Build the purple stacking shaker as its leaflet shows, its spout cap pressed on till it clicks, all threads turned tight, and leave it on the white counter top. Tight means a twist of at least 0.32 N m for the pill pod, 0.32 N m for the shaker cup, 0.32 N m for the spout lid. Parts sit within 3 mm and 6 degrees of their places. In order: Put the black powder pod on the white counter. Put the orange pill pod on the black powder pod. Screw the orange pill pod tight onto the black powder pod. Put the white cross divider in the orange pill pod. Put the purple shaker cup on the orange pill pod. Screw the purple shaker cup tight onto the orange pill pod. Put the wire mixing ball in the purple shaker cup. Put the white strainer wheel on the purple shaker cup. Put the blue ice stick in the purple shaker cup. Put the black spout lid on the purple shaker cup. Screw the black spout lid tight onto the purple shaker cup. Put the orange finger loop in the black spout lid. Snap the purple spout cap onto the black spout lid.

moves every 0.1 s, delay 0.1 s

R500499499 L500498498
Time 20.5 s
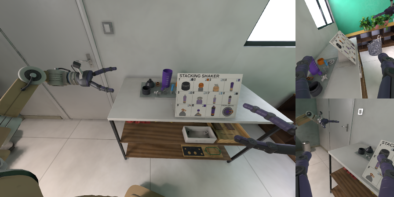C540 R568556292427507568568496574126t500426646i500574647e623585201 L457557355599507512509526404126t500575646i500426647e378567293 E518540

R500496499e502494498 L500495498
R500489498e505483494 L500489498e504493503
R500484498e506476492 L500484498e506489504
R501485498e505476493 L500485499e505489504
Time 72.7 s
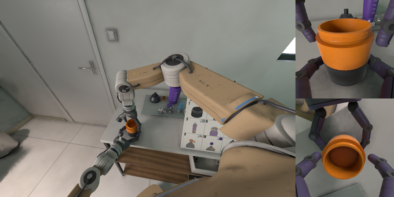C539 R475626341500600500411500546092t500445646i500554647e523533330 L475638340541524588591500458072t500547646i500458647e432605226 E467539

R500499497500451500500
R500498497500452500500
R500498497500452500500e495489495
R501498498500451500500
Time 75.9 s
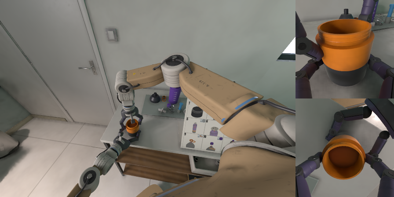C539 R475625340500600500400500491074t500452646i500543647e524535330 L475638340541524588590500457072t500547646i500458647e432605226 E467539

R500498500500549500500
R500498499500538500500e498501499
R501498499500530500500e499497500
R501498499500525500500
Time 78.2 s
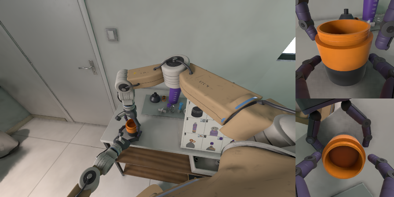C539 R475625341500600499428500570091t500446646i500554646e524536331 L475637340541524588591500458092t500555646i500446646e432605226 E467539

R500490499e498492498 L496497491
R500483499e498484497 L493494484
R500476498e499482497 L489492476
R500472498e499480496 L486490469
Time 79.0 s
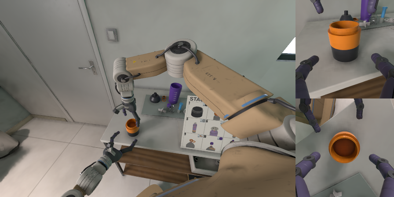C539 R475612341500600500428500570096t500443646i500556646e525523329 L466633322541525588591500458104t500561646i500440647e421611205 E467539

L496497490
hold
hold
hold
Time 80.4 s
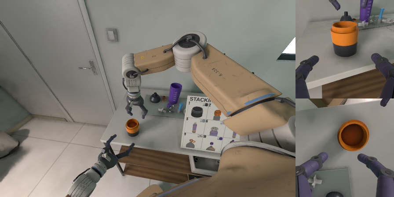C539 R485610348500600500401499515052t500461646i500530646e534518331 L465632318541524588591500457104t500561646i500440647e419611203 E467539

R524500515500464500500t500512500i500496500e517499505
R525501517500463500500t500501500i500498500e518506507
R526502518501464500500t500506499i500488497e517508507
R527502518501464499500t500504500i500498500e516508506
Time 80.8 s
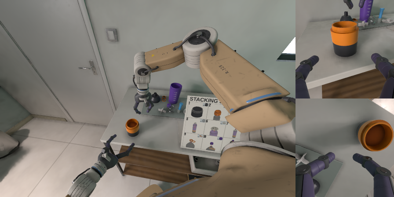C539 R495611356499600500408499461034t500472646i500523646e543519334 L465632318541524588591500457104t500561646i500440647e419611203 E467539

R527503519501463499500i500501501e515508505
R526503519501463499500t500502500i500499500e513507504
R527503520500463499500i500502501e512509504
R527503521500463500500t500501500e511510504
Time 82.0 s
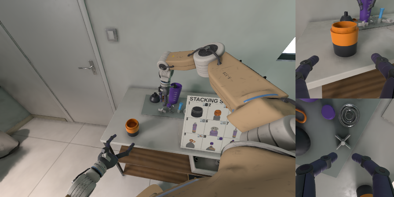C539 R527617382500600500531500405027t500478646i500522647e553529337 L465632318541524588591500458104t500561646i500440647e419611202 E467539

R501501499501499500500
hold
R500498498500500500500
hold
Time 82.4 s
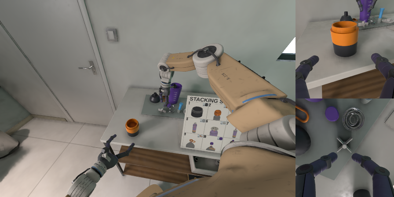C539 R527618383500600500533500406027t500478646i500522647e554530338 L465632318541524588591500458104t500561646i500440647e419611202 E467539

hold
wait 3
R500498497
hold
hold
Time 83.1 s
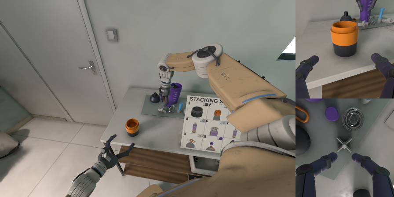C539 R527618382500600500533500406027t500478646i500522647e554529338 L465632318541524588591500458104t500561646i500440647e419611202 E467539

R500499498
R500503498
R500509499
R499517499501499500500e496519502
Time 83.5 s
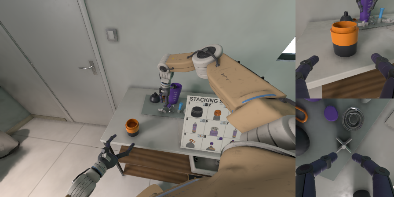C539 R527621383500600500533500406027t500478646i500522647e553531338 L465632318541524588591500458104t500561646i500440647e419611202 E467539

R499523498e496522503
R500524498
R500521498
R500514498
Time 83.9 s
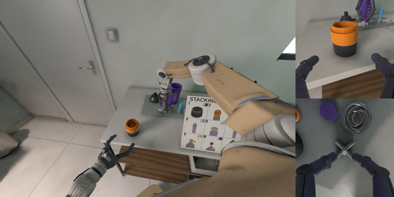C539 R527632383500600500534500406027t500478646i500522647e552539338 L465632318541524588591500458104t500561646i500440647e419611202 E467539

R500506498
R500501498
hold
hold
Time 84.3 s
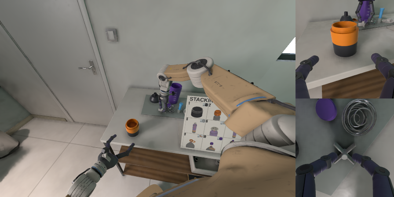C539 R527634383500600500534500406027t500478646i500522647e552541339 L465632318541524588591500458104t500561646i500440647e419611202 E467539

Rt500504501i500495500
hold
Rt500505500i500494500
Rt500506500i500494500
Rt500506500i500494500
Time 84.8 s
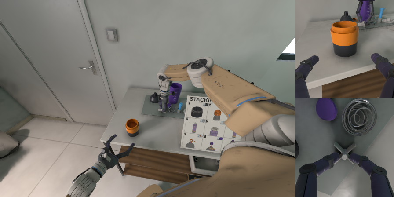C539 R527634383500600500534500406015t500483646i500516647e552541339 L465632318541524588591500458104t500561646i500440647e419611202 E467539

Rt500505500i500494500
Rt500506500i500494500
Rt500503499i500496499
Rt500506497i500492496
Rt500507496i500489494
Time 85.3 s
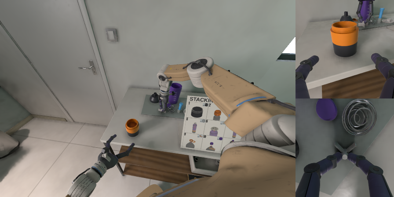C539 R527634383500600500534500406008t500487647i500512648e552540339 L465632318541524588591500458104t500561646i500440647e419611202 E467539

hold
R500497498t500508497i500489495
R500494498i500489496
R500488498
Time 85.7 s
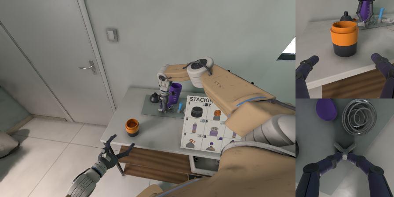C539 R527633383500600500534500406007t500488646i500512646e552540339 L465632318541524588591500458104t500561646i500440647e419611202 E467539

R500482498
R500477498
R500475497
R500480497
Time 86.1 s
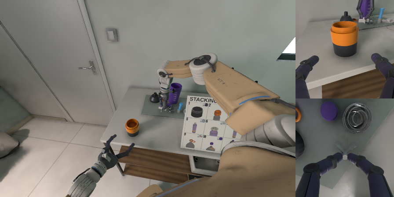C539 R527626383500600501534501406007t500488646i500512647e554535338 L465632318541524588591500457104t500561646i500440647e419611202 E467539

R500487498
R500493498
R500496498
hold
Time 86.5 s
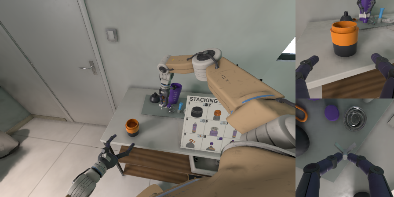C539 R527621383500600500534500406007t500488646i500512647e554533338 L465632318541524588591500458104t500561646i500440647e419611202 E467539

hold
R495496495500496500500
R489493491500490500500
R481487486500482500500
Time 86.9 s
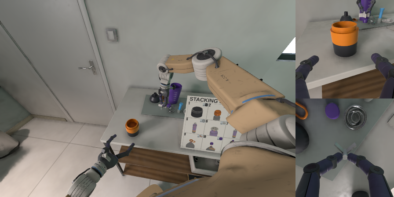C539 R525620381500600500541500409007t500488646i500512647e553532338 L465632318541524588591500458104t500561646i500440647e419611202 E467539

R473483480500474500500
R466481475500469500500
R463480471500466500500
R464482469500465500500
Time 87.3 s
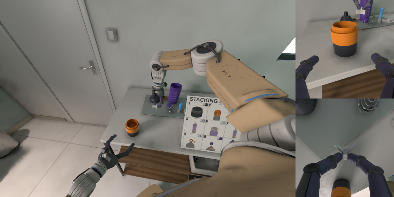C539 R511613372500600501576500435007t500488646i500512647e549525336 L465632318541524588591500458104t500561646i500440647e419611202 E467539

R464483467500464500500
R465485467499464500500
R465487467499464500500
R465490467500462500500
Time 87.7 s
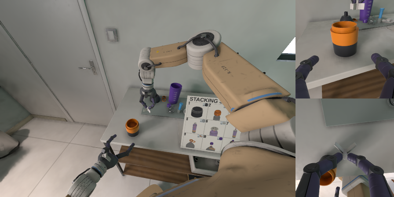C539 R495607358500600500599500485007t500488646i500512647e541519333 L465632318541524588591500458104t500561646i500440647e419611203 E467539

R467492467500461500500
R469495469499460500500
R472498471500459500500
R476503477500463500500
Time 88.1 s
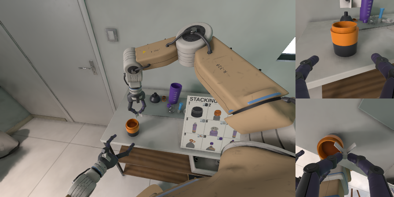C539 R482605345500600501590499544007t500488646i500512647e530515328 L465632318541524588591500458104t500561646i500440647e419611203 E467539

R482507483499468500500
R489511489499478500500
R495512494500488501500
R499510498500495501500
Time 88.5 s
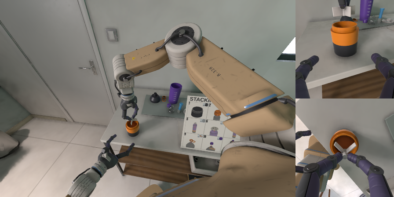C539 R476610340500600500569500573007t500488646i500512647e524516326 L465632318541524588591500458104t500561646i500440647e419611203 E467539

R501506499
hold
hold
hold
hold
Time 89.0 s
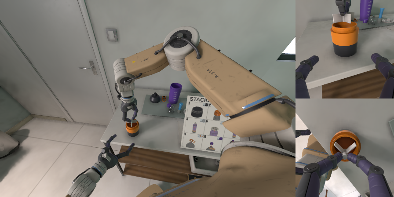C539 R476612340500600500568500574007t500488646i500512647e524518327 L465632318541524588591500458104t500561646i500440647e419611203 E467539

R501499499
R501499500
R501499500
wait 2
R501501499
R501502499
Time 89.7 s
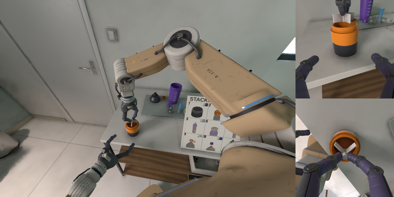C539 R476612341500600500568500573007t500488646i500512647e524518327 L465632318541524588591500458104t500561646i500440647e419611203 E467539

R501504500
R500505500
R500506499
R501507499
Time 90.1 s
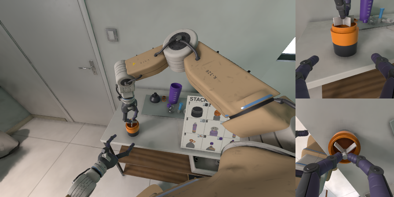C539 R476615341500600500568500573007t500488646i500512647e524520327 L465632318541524588591500458104t500561646i500440647e419611203 E467539

R501508499
R501508499
R501507499
R501506499
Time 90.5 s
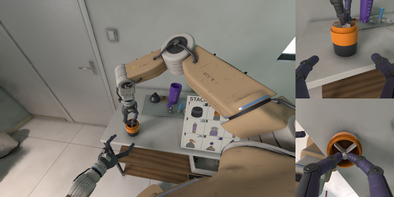C539 R476619341500600500568500573007t500488646i500512647e523522328 L465632318541524588591500458104t500561646i500440647e419611203 E467539

R500504499
R500502499
hold
hold
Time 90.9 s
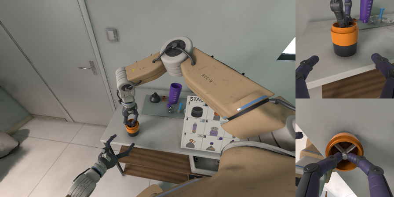C539 R476621341500600500568500573007t500488646i500512647e523523328 L465632318541524588591500458104t500561646i500440647e419611203 E467539

hold
Rt500503499i500494498
Rt500499500i500499500
Rt500498500i500502500
Rt500496500i500504500
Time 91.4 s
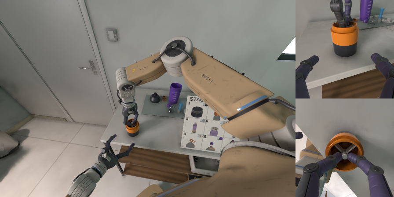C539 R476621341500600500568500573010t500486646i500513647e523523328 L465632318541524588591500458104t500561646i500440647e419611203 E467539

hold
hold
hold
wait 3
R501496498
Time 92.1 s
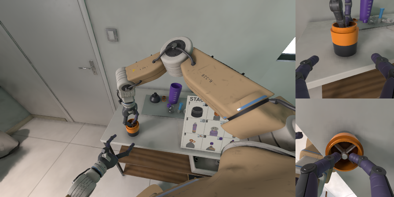C539 R476621341500600500568500573016t500483646i500516647e523523328 L465632318541524588591500458104t500561646i500440647e419611203 E467539

R501493499
R502487500501501500500
R504482502501502500500t500495500i500505500
R509479507501503500500t500483500i500517500
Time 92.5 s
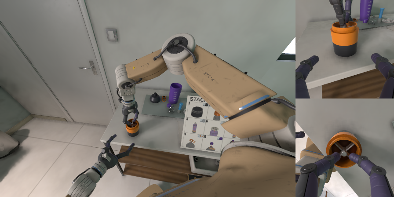C539 R476616342500600501569499573018t500482646i500517647e524520328 L465632318541524588591500457104t500561646i500440647e419611203 E467539

R514477511502504501500t500472500i500528500
R518479514502505501500t500466499i500535499
R522480517502506500500t500471499i500531499
R523481520503507500500t500482499
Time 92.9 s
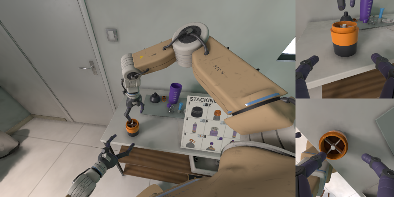C539 R484607348499600504574498567090t500445646i500552647e532514329 L465632318541524588591500457104t500561646i500440647e419611203 E467539

R524483521503507501500
R525485521503507501500e522499506
R526485522503507500500e521502506
R526487522503506500500
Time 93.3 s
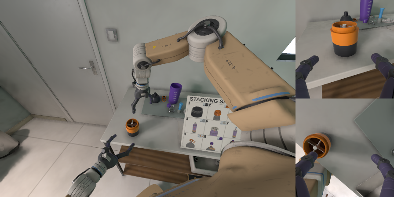C539 R495600358498600508581497559107t500438646i500561647e543512331 L465632318541524588591500457104t500561646i500440647e419611203 E467539

R526488523503506501500
R527489523503507501500
R528490524504507501500
R527490523504506501500
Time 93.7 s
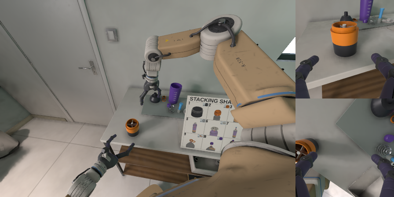C539 R506596369497599513586496550107t500438646i500561647e553511332 L465632318541524588591500457104t500561646i500440647e419611203 E467539

R528491524504506501500
R528492525504507501500
R528493524504507501500
R528493524505507501500
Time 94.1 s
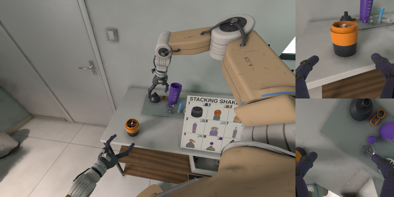C539 R519593381497598519591495541107t500438646i500561647e561511332 L465632318541524588591500457104t500561646i500440647e419611203 E467539

R527494523505506501500
R527495523504506501500e511509503
R527495523504507502500e510509503
R527497523505507502500
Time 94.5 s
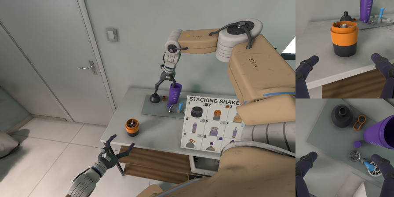C539 R531592392497597525595495531107t500438646i500561647e567514333 L465632318541524588591500457104t500561646i500440647e419611202 E467539

R526496523506506502500
R524496521505506501500e507510502
R524497520505507502500
R523498519505507502500
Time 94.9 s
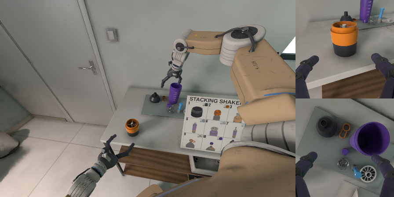C539 R542591402496595532598497522107t500438646i500561647e571517333 L465632318541524588591500458104t500561646i500440647e419611202 E467539

R523498519505506502500
R521498517506506502500e507511502
R519499515506506502500
R516502512505505502500
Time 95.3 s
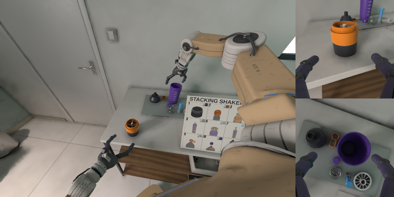C539 R552591411497592539599499512107t500438646i500561647e575521333 L464632318541524588591500458104t500561646i500440647e419611202 E467539

R511505509503504502500
R507505505502502501500
R503504501502501500500
hold
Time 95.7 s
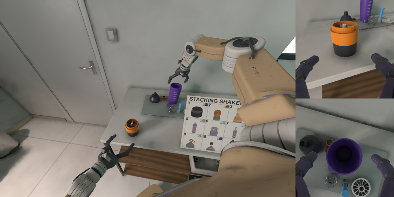C539 R555594414497591542600500508107t500438646i500561647e576523333 L464632318541524588591500458104t500561646i500440647e419611202 E467539

hold
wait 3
R499498497
hold
hold
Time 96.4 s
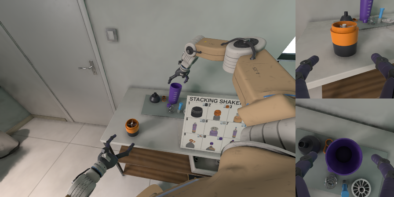C539 R555594414497590543600500508107t500438646i500561647e577523333 L464632318541524588591500458104t500561646i500440647e419611202 E467539

hold
R499501498
R499505498
R499511498
R500517498
